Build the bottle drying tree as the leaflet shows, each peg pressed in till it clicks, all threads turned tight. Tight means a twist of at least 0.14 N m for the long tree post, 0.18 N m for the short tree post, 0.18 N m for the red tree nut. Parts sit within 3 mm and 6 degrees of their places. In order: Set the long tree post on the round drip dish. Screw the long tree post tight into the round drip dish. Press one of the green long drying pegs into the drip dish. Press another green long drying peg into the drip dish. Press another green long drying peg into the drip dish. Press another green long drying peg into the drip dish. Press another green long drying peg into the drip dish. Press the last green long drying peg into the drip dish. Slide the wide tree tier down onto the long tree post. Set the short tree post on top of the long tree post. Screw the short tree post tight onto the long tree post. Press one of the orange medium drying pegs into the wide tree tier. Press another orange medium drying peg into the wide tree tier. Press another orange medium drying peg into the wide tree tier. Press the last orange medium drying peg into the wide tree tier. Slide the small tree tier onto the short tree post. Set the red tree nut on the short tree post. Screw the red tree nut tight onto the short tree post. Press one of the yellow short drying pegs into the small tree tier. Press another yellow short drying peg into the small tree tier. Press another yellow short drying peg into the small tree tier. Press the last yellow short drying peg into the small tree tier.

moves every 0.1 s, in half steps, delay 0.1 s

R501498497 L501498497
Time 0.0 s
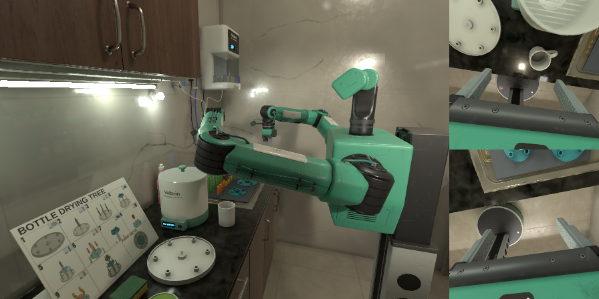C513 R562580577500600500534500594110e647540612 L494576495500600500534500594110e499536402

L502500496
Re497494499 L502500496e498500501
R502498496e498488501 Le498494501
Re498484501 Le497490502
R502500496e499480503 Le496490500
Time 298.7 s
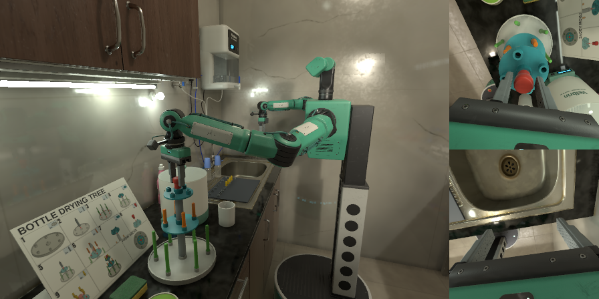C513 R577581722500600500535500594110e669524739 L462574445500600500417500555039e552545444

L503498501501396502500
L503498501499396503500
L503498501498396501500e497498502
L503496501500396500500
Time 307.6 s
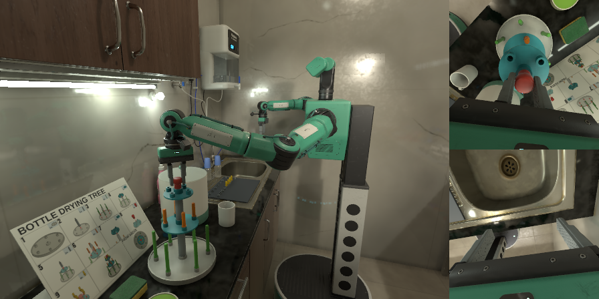C513 R577581722500600500535500594110e669524739 L462574445500600500402500481030e552547445

L502500499500604500500
L503500501500602500500
L503500501500602500500
L502500499500604500500
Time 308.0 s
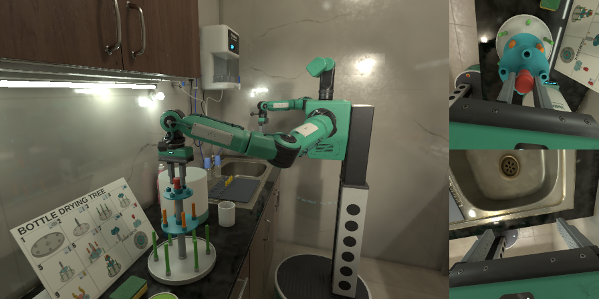C513 R577581722500600500535500594110e669525739 L462574445500600500416500554030e553545444

L502500499500604500500
L501500502500604500500
L501500502500604500500
L501500502500604500500
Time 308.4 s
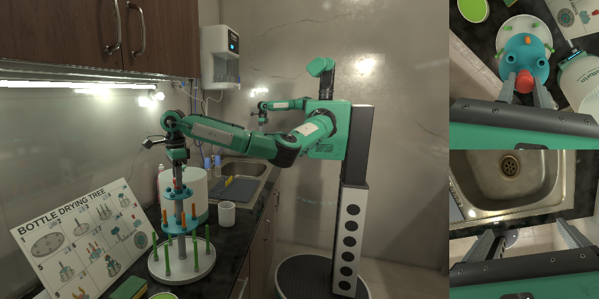C513 R577581722500600500535500594110e668525739 L462574445500600500478500598030e553545444

L501502502500604500500
L501502502500602500500e500494500
L501504502500602500500
L501504502500604500500
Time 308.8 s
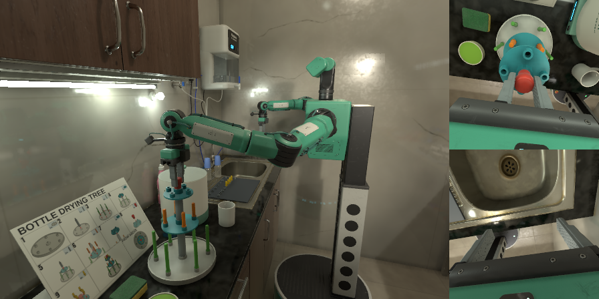C513 R577580722500600500535500594110e668524739 L462574444499600500552500585030e553544444

L501506502500604500500
L501508502500604500500
L501508502500604500500
L501510502500604500500
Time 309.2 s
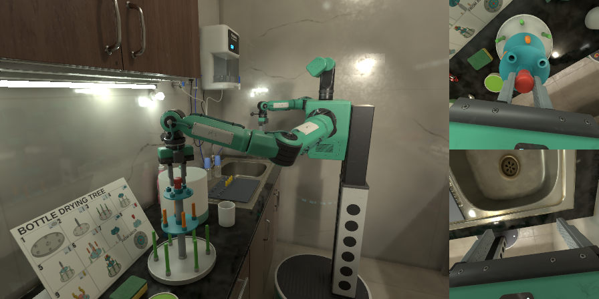C513 R577581722500600500535500594110e668524739 L462574444499600500597501524030e553544444

L501510502500604500500
L501512502500604500500e497496499
L501512502500598500500e503496498
L502512503500564500500e502500499
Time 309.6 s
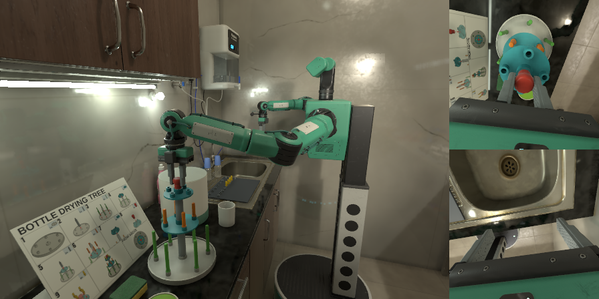C513 R577581722500600500535500594110e668525739 L462574444499600500586501449030e553543444

hold
L504512502502506499500
hold
hold
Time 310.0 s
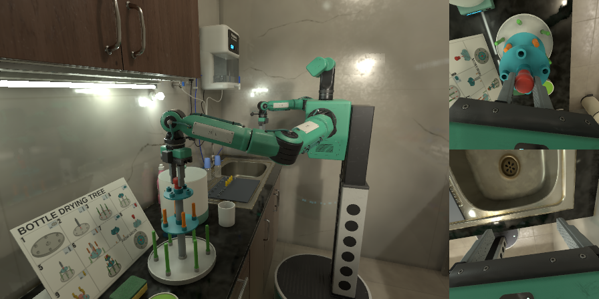C513 R577581722500600500535500594110e668524739 L462574444499600500575501434030e554543443

L502500499500500500500
hold
hold
hold
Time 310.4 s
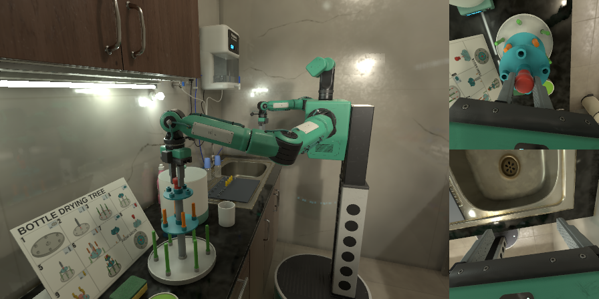C513 R577581722500600500535500594110e669525739 L462574444499600500575501434030e554543443

L503498501
hold
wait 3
L503498501500500500513
hold
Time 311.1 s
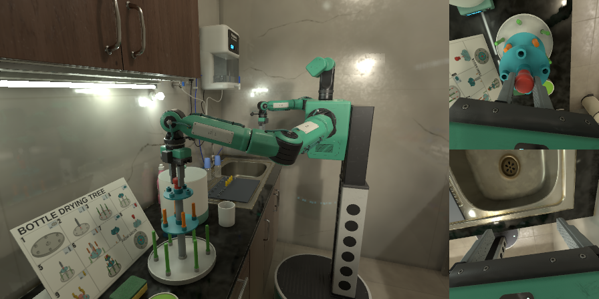C513 R577580722500600500535500594110e669524739 L462574444499600500575501434030e554542443

hold
hold
L504494500
L504488502500502500500
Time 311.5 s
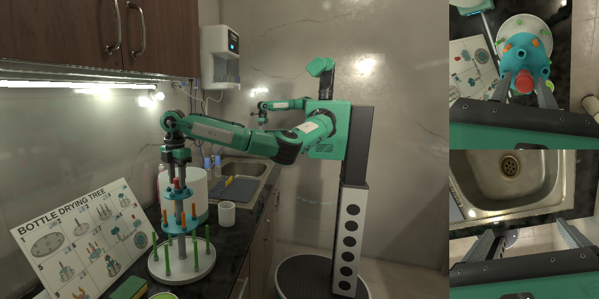C513 R577580722500600500535500594110e669524739 L462574444499600500575501434043e554542443

L504476502
L502464503
L507450512500496500500
L519438533500490500500
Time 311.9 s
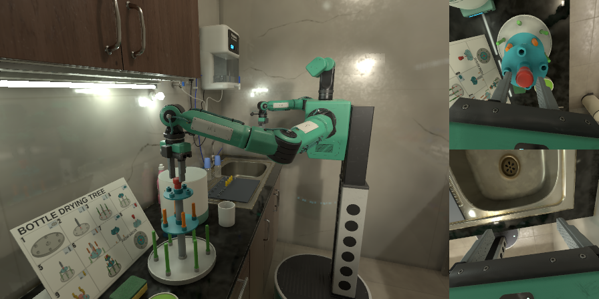C513 R577580722500600500535500594110e669524739 L462567446499600500575501434043e552541444

L536456560500480500483
L552502588500472500500
L561536603500466500500
L562548608502464499500
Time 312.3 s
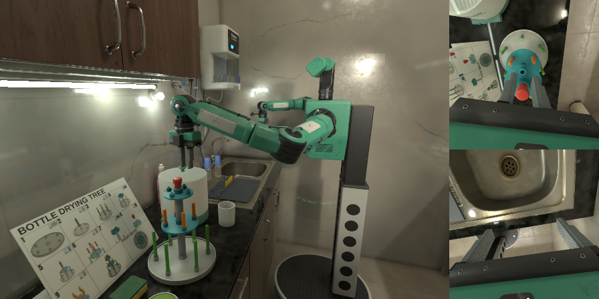C513 R577581722500600500535500594110e669525739 L472565463499600499587501450026e558542440

L563550609502464499500
L562550612502464499500
L562548612502464499500
L561548610502464499500e497506502
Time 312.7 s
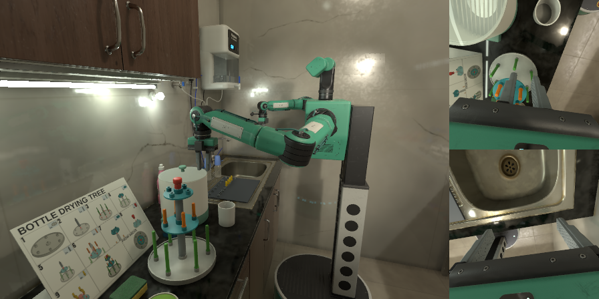C513 R577581722500600500535500594110e669524739 L485576486499600499597501475026e562543437

L557550612502464499500
L554550615502464499500
L549552615502464499500
L543552616502464499500
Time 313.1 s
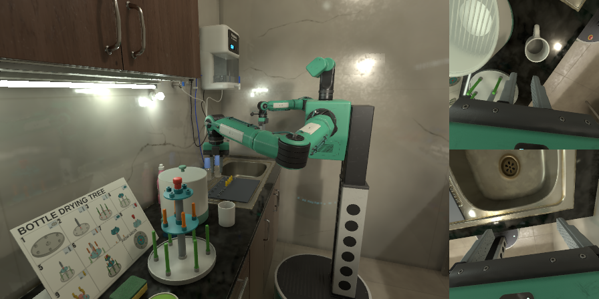C513 R577581722500600500535500594110e668525739 L496587510499600499600501502026e557547441

L539552616502464499500
L534552617502464499500
L530550617501464502500
L524550618501464502500
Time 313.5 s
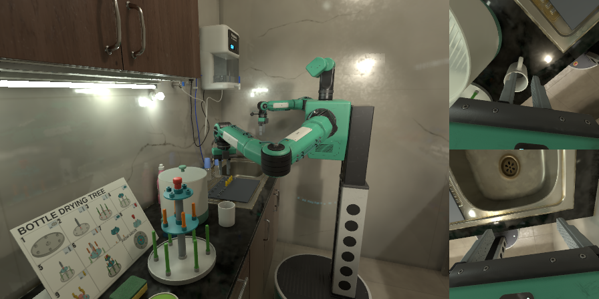C513 R577581722500600500535500594110e669525739 L503598536499600500596501528026e545558454

L519552619502464499500
L513552620502464499500e446552597
L508552619501464502500
L503550619501464502500
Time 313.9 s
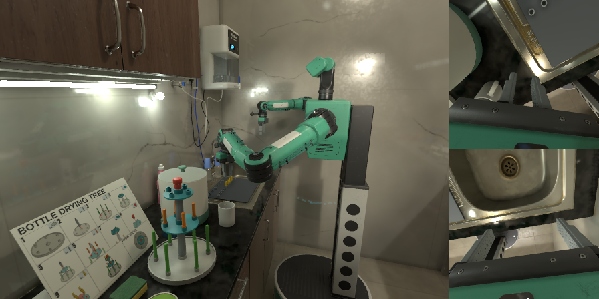C513 R577581722500600500535500594110e669524739 L506610562499600500585501553026e534570474

L500552618500464500500
L499552619500464500500
L496552619501464502500
L495550617501464502500
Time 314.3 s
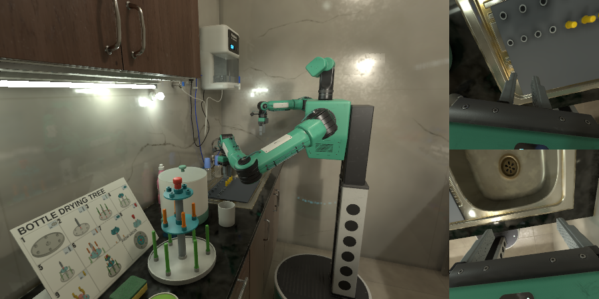C513 R577581722500600500535500594110e669524739 L506621589500600499567501574026e528581499

L495548612501464502500
L496544603501464502500e499522600
L494534580503464501500
L496524556503464501500
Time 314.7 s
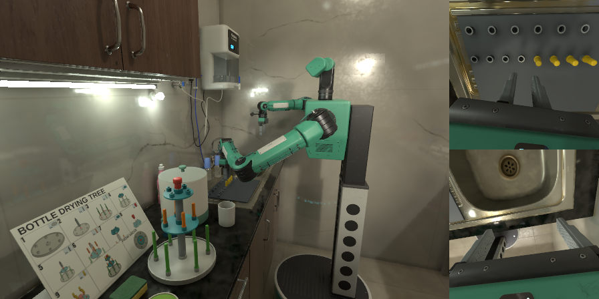C513 R577581723500600500535500594110e669525739 L505631612500600499545500589026e528586521

L497514530501472502500
hold
hold
hold
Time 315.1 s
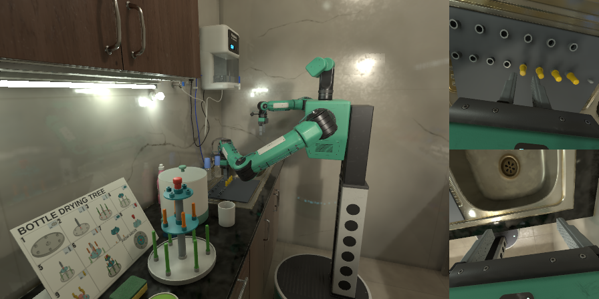C513 R577581722500600500535500594110e669525739 L504633616500600500534500594026e529588526

L501498497
hold
hold
L500498496
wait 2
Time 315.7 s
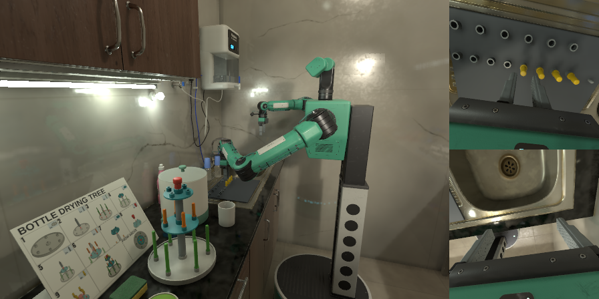C513 R577581722500600500535500594110e669525739 L504633616500600500534500594026e529588525

hold
L501520497
L499540498
L501546497
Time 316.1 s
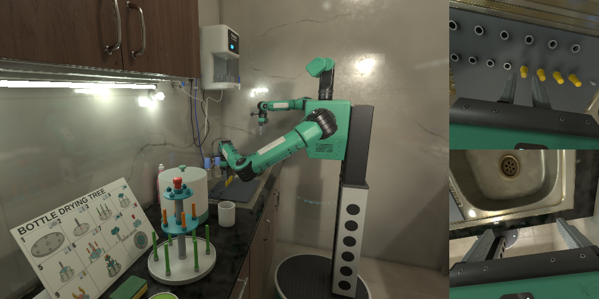C513 R577581722500600500535500594110e669525739 L504637616500600500534500594026e530589526

L501538497
L501522497
hold
hold
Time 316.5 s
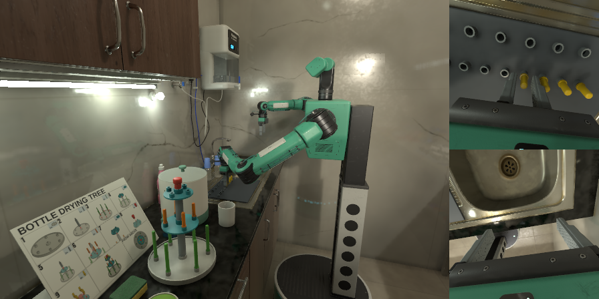C513 R577581722500600500535500594110e669525739 L504643616500600500534500594026e531591526

L501498497501500502474
L501498497
hold
hold
hold
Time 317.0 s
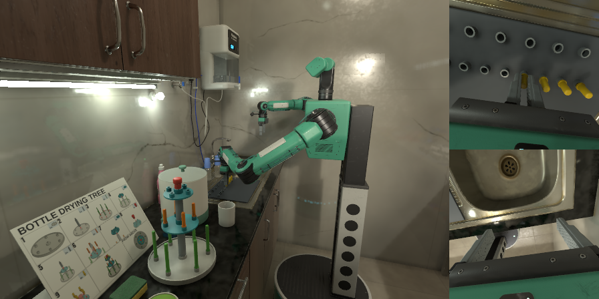C513 R577581722500600500535500594110e669525739 L504643616499600500534500594010e531591525

hold
L502478499
L501456495
L501442478
L502440460
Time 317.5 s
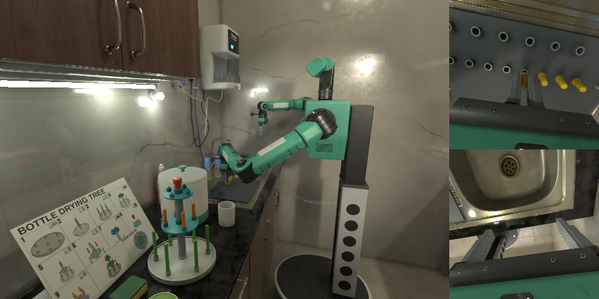C513 R577581723500600500535500594110e669525739 L504635614499600500534500594010e530589524

L500442426e489478434
L501448395e494478408
L500450382e503478396
L500450379e509476394
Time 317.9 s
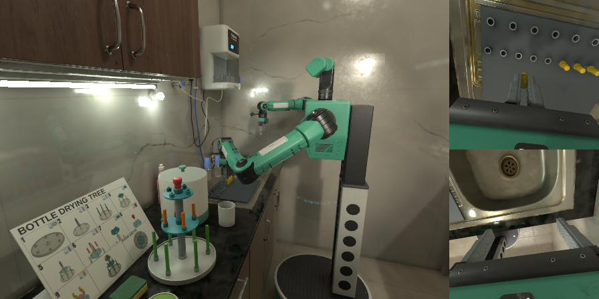C513 R577581722500600500535500594110e669525739 L503624594499600500534500594010e529585505

L500450379
L500452379
L499452380
L498452378
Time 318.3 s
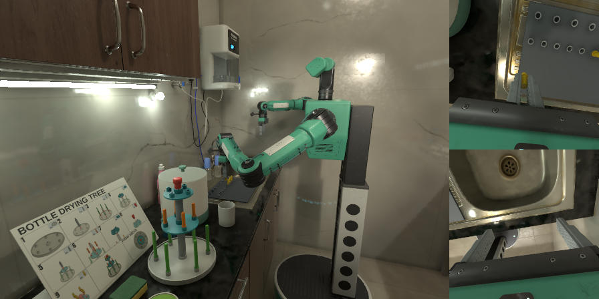C513 R577581722500600500535500594110e669525739 L503613569499600500534500594010e533578482

L493452379
L487450380499498498500
L482450383
L477452383
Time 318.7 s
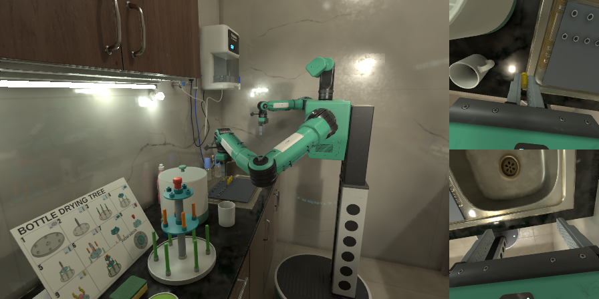C513 R577581722500600500535500594110e669525739 L500603543499600500533500594010e542568461

L471452385
L468452387
L461452388500500500500e536450451
L457454388
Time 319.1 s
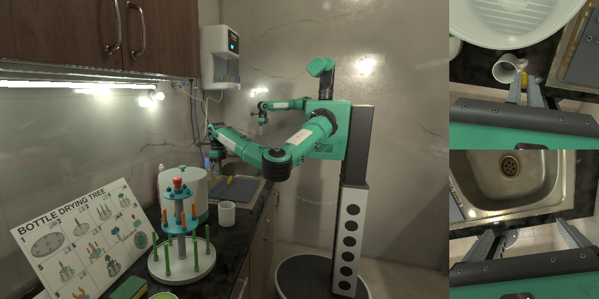C513 R577581722500600500535500594110e669525739 L492593518500600500533500594010e551557448

L452454391
L448454393
L443454396
L442454397
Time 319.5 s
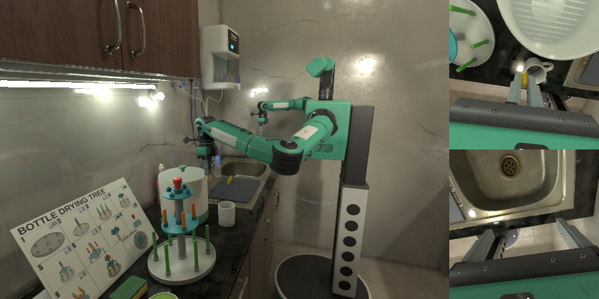C513 R577581722500600500535500594110e669525739 L481583495500600501533499594010e556551443

L439456397
L439456397
L440456398
L438456400
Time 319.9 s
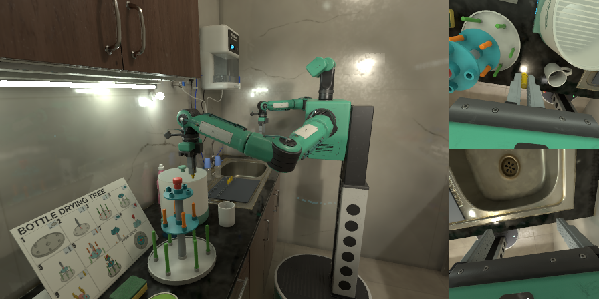C513 R577581722500600500535500594110e669525739 L467574473500600501533499594010e552548445

L439456401e454478536
L441458405e450466541
L449464418
L461474437
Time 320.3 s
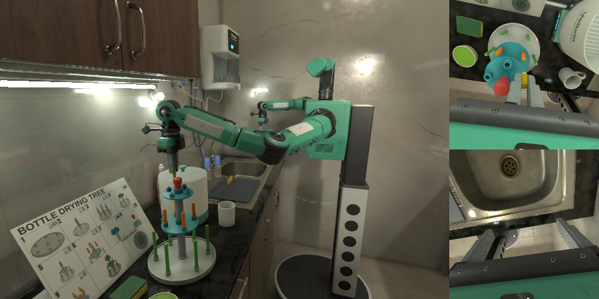C513 R577581722500600500535500594110e669525739 L454565452500600501533499594010e542542453

L480504466498500501500
L495532491
L501528502
L503510501
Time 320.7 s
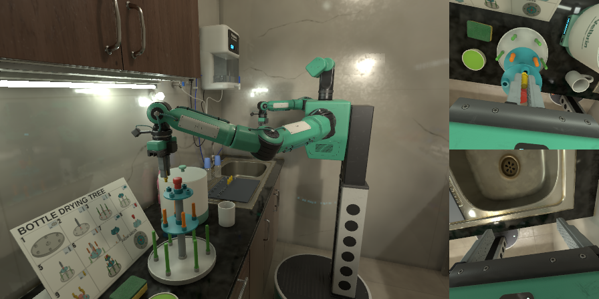C513 R577581722500600500535500594110e669525739 L451569448500600501533500594010e541542455

hold
hold
hold
hold
L504498502
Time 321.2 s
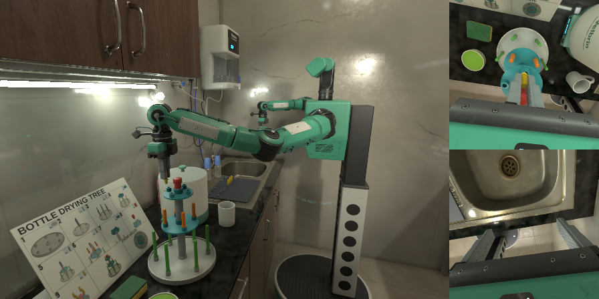C513 R577581722500600500535500594110e669525739 L451569448500600501533500594010e541542455

L505498504
hold
hold
L503496501
hold
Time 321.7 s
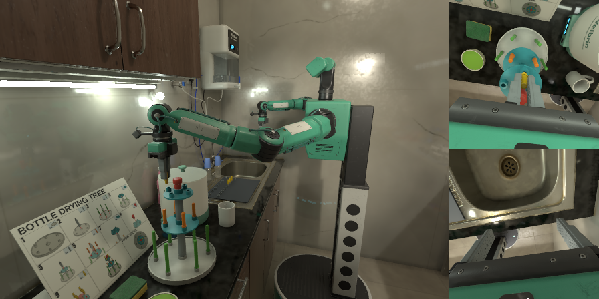C513 R577581722500600500535500594110e669525739 L452569448500600501533500594010e541543455

L505504501
L512514500
L513518499
L511516498
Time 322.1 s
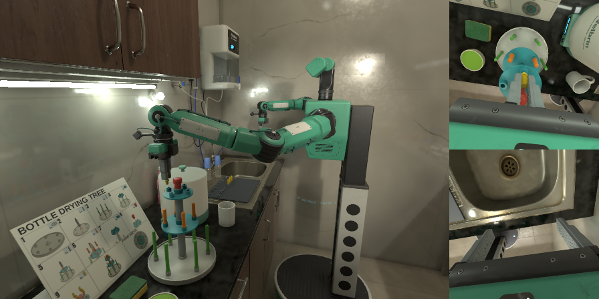C513 R577581722500600500535500594110e669525739 L453571448500600500533500594010e543544453

L505516501
L503514501
L503512501
hold
